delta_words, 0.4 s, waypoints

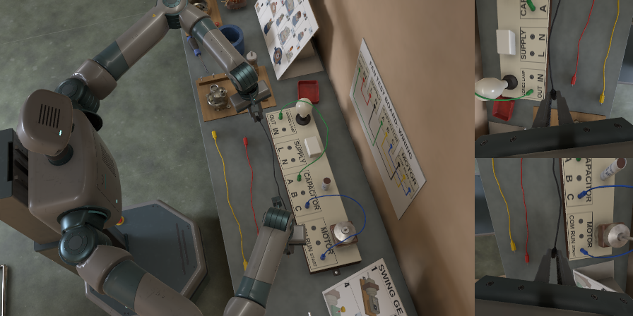R 41 1432 398, 11 99 0, 99 -11 -5, 14. L -43 1432 885, 12 99 5, -90 13 -41, 14. Base. Camera 1555, -7 89 45, 100 8 0

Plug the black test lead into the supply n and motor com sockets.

R right 39 up 33 away 13 tipaway 24 cw 14 tipright 1 close 14 L right 42 up 34 near 26 tipnear 22 ccw 15 tipright 10 close 14 B500500500
